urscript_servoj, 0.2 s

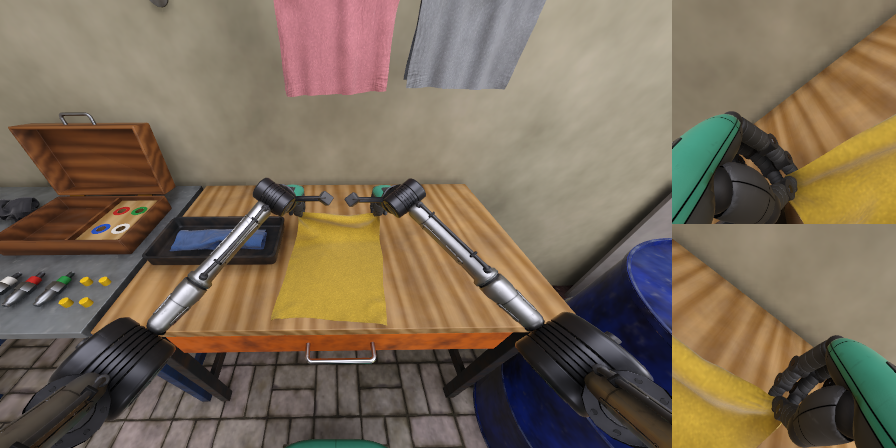R joints 48 23 -40 89 11 -66 40, 657 -120 895, 26 0 -97, 97 0 26, 0, tips 17 50 120, 23 60 126, 4 56 124, -12 53 122, -28 55 109. L joints 46 18 -36 88 8 -68 37, 658 106 896, 25 0 -97, -97 0 -25, 0, tips 17 -47 121, 22 -59 126, 5 -55 124, -12 -52 122, -27 -54 109. Torso joints 250. Base. Head 0 34. Camera 140 0 1311, 75 0 -66, 0 -100 0
servoj([0.8443, 0.4030, -0.7063, 1.5577, 0.1984, -1.1603, 0.6965]) # right
rq_move(255) # right
set_thumb([0.017, 0.050, 0.120]) # right
set_index([0.023, 0.060, 0.126]) # right
set_middle([0.004, 0.056, 0.124]) # right
set_ring([-0.012, 0.053, 0.122]) # right
set_little([-0.028, 0.055, 0.109]) # right
servoj([0.8101, 0.3111, -0.6342, 1.5390, 0.1321, -1.1883, 0.6428]) # left
rq_move(255) # left
set_thumb([0.017, -0.047, 0.121]) # left
set_index([0.022, -0.059, 0.126]) # left
set_middle([0.005, -0.055, 0.124]) # left
set_ring([-0.012, -0.052, 0.122]) # left
set_little([-0.027, -0.054, 0.109]) # left
set_torso([0.250])
set_base([0.000, 0.000, 0.0000])
set_head([-0.0011, 0.6014])

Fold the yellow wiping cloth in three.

servoj([0.8103, 0.4278, -0.7021, 1.6349, 0.1592, -1.1626, 0.7263]) # right
set_thumb([0.019, 0.070, 0.109]) # right
set_index([0.020, 0.040, 0.117]) # right
set_middle([0.005, 0.050, 0.121]) # right
servoj([0.7735, 0.3363, -0.6309, 1.6184, 0.0984, -1.1893, 0.6665]) # left
set_thumb([0.019, -0.068, 0.109]) # left
set_index([0.020, -0.039, 0.117]) # left
set_middle([0.005, -0.050, 0.121]) # left
set_ring([-0.012, -0.053, 0.122]) # left
